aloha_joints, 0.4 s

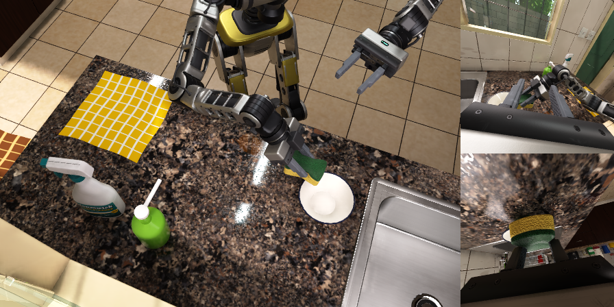R joints 64 36 -35 84 -110 79 -11, 613 -188 102, 52 47 -71, -67 75 1, 42. L joints 110 30 -93 89 136 -20 151, 537 -73 295, 35 -92 -17, -93 -36 0, 50. Torso joints 345. Camera 921 -533 947, -43 19 -88, 39 92 1
[1.915, 0.524, -1.615, 1.546, 2.372, -0.353, 2.632, 0.45, 1.113, 0.633, -0.617, 1.467, -1.918, 1.382, -0.194, 0.38, 0.345]

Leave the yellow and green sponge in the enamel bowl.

[1.914, 0.525, -1.614, 1.547, 2.373, -0.354, 2.632, 0.45, 1.271, 0.433, -0.703, 1.092, -2.047, 1.276, -0.222, 0.37, 0.345]
